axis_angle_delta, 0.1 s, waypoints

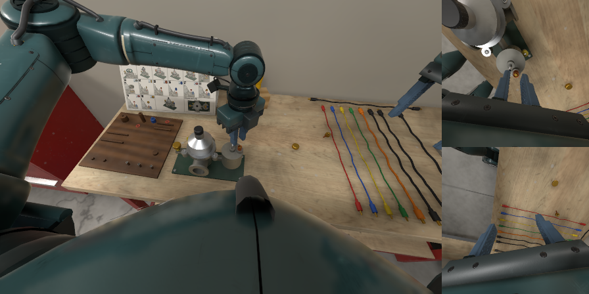R 366 -318 1101, -1 0 -100, 89 46 -1, 75. L 408 6 960, 0 -1 -100, 70 -71 1, 21. Base. Head 8 53. Camera 103 10 1317, 60 9 -80, 15 -99 0

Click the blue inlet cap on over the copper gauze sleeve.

right position: 0.0 0.1 -0.1; rotation: -0.86 -0.46 -0.23 0.7
left position: 2.0 3.6 3.5; rotation: 0.15 -0.81 -0.57 0.5; gripper: 1.8
base: 0.0 0.0 0.0
head: -0.2 0.0
